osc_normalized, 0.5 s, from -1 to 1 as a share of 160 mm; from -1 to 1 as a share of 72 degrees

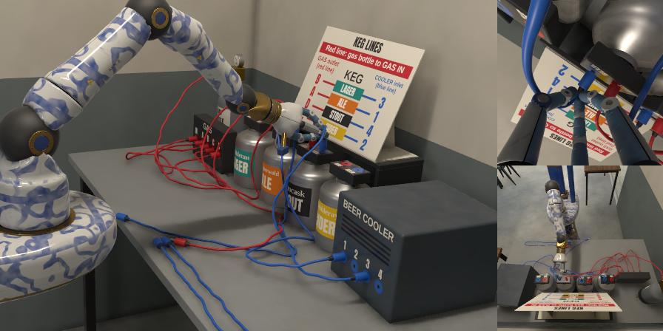R 794 112 1017, 92 -5 -40, 1 100 -10, 3, tips 0 -13 148, 3 5 147, -8 3 146. Base. Camera -122 -1206 1478, 45 83 -33, 89 -46 6

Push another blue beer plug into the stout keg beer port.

[0.003, 0.000, -0.053, 0.000, 0.000, 0.000, 1.00, 0.000, -0.012, 0.003, 0.014, 0.011, 0.014, -0.013, 0.009, 0.007, 0.000, 0.000, 0.000]
